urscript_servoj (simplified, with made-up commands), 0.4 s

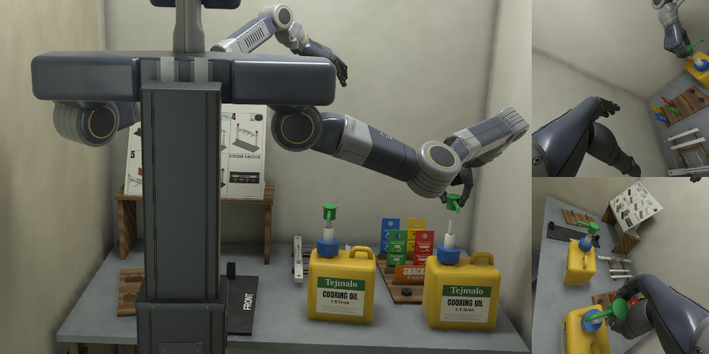R joints 89 74 -57 44 93 -101 -90, 336 -634 336, 1 0 -100, 72 70 1, 26, tips 16 25 125, 24 66 125, 6 66 125, -11 43 57, -22 41 52. L joints -42 100 -13 16 26 -67 -40, 561 -319 582, 36 -10 -93, -14 98 -16, 96, tips 15 12 123, 21 -106 124, 4 -106 125, -13 -107 122, -28 -104 102. Torso joints 698. Base. Camera -1290 -114 859, 96 -3 -28, -2 -100 2
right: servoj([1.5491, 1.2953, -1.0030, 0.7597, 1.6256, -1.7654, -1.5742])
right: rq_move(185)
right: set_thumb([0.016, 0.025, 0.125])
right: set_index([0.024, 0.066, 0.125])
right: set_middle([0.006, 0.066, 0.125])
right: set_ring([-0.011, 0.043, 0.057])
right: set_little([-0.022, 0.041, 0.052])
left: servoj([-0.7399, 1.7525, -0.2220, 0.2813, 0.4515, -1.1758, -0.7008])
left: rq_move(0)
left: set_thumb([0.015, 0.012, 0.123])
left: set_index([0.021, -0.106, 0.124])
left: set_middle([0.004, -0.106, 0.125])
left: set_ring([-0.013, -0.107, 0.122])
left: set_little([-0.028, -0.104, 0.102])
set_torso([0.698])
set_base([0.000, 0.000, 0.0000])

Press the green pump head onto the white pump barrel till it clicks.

right: servoj([1.5448, 1.2977, -1.0040, 0.7391, 1.6220, -1.7666, -1.5911])
right: rq_move(224)
right: set_thumb([0.016, 0.032, 0.123])
right: set_index([0.023, 0.064, 0.124])
right: set_middle([0.006, 0.062, 0.124])
right: set_little([-0.021, 0.041, 0.053])
set_base([0.000, 0.000, 0.0001])
